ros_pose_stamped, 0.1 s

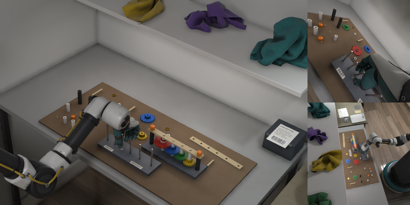R 595 -289 62, 0 0 -100, 94 33 0, 21, tips 15 29 124, 21 65 125, 4 65 125, -12 66 122, -28 67 109. Base. Camera -512 -1112 1263, 68 43 -60, 56 -82 5
pose: {position: {x: 0.5950, y: -0.2891, z: 0.0620}, orientation: {x: 0.578, y: 0.816, z: 0.002, w: 0.001}}
gripper: {position: 0.0209}
thumb: {thumb_x: 0.0147, thumb_y: 0.0288, thumb_z: 0.1244}
index: {index_x: 0.0211, index_y: 0.0648, index_z: 0.1255}
middle: {middle_x: 0.0035, middle_y: 0.0647, middle_z: 0.1253}
ring: {ring_x: -0.0125, ring_y: 0.0656, ring_z: 0.1217}
little: {little_x: -0.0281, little_y: 0.0672, little_z: 0.1093}
base: {forward: 0.0000, left: 0.0000, turn_left: 0.000}

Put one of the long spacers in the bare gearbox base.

pose: {position: {x: 0.5975, y: -0.2831, z: 0.1027}, orientation: {x: 0.574, y: 0.819, z: 0.001, w: -0.001}}
thumb: {thumb_x: 0.0147, thumb_y: 0.0289, thumb_z: 0.1244}
index: {index_x: 0.0211, index_y: 0.0647, index_z: 0.1255}
middle: {middle_x: 0.0035, middle_y: 0.0646, middle_z: 0.1253}
ring: {ring_x: -0.0125, ring_y: 0.0658, ring_z: 0.1218}
little: {little_x: -0.0280, little_y: 0.0668, little_z: 0.1093}
base: {forward: 0.0000, left: -0.0001, turn_left: 0.000}
